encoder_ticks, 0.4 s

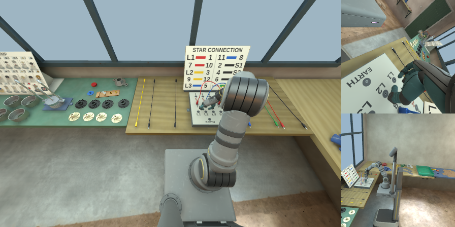R joints 2 25 -26 108 -136 -73 36, 411 -61 84, 7 -4 -100, -5 100 -4, 13, tips 14 21 90, 14 57 91, 5 37 62. Torso joints 525. Base. Head 0 57. Camera 9 158 664, 54 0 -84, 0 -100 0
2068,2331,1754,3278,506,1219,2457,13,14,21,90,14,57,91,5,37,62,525,0,0,2048,2047,2700

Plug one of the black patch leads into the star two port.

1915,2365,1825,3264,462,1194,2824,14,14,21,90,14,57,91,5,37,62,526,0,0,2048,2046,2699
